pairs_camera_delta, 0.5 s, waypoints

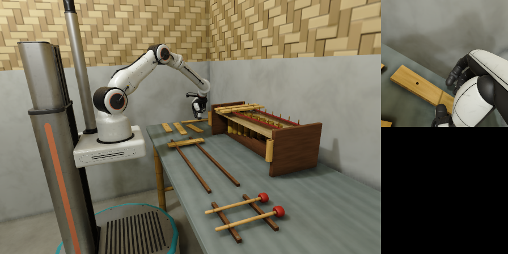R 49 -59 1630, 4 96 29, -22 -27 94, 29, tips 23 31 155, 23 102 157, 9 62 105, -14 57 94, -30 56 84. Base. Camera 434, -4 -96 -29

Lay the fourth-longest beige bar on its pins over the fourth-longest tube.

position x=+2 y=+19 z=+5 rotation rx=+0.0 ry=-0.4 rz=-0.2 grip=+1 thumb thumb_x=+0 thumb_y=+0 thumb_z=+0 middle middle_x=-1 middle_y=+0 middle_z=+0 ring ring_x=+0 ring_y=+0 ring_z=-1 little little_x=+0 little_y=+0 little_z=+0 | base forward=+0 left=+0 turn_left=+0.0
